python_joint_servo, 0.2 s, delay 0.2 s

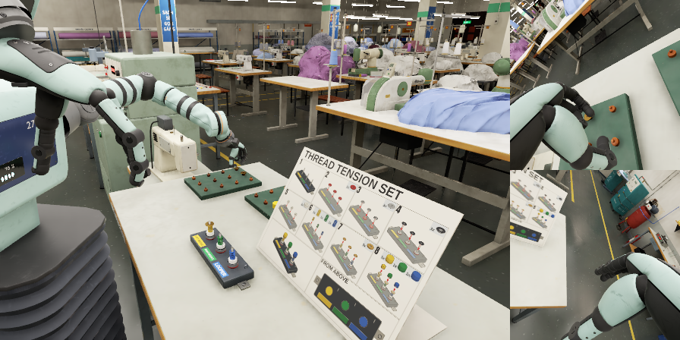R joints 105 94 -65 111 -117 98 -166, 467 -309 1225, 0 0 -100, 100 0 0, 81, tips 13 -10 103, 18 89 104, 3 90 105. L joints 25 94 -38 105 73 -82 126, 428 554 898, 3 -1 -100, -40 -92 0, 20, tips 14 -17 91, 14 -62 92, 5 -37 62. Torso joints 252. Base. Camera 664 -575 1336, -14 92 -37, 99 15 -1
right.servo_j([1.840, 1.648, -1.137, 1.939, -2.037, 1.713, -2.901])
right.gripper.move(0.081)
right.move_thumb(0.013, -0.010, 0.103)
right.move_index(0.018, 0.089, 0.104)
right.move_middle(0.003, 0.090, 0.105)
left.servo_j([0.429, 1.641, -0.667, 1.830, 1.268, -1.437, 2.199])
left.gripper.move(0.020)
left.move_thumb(0.014, -0.017, 0.091)
left.move_index(0.014, -0.062, 0.092)
left.move_middle(0.005, -0.037, 0.062)
torso.move(0.252)
base.move(0.000, 0.000, 0.000)

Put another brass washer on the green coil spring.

left.servo_j([0.497, 1.549, -0.690, 1.561, 1.346, -1.583, 2.277])
left.move_thumb(0.013, -0.016, 0.091)
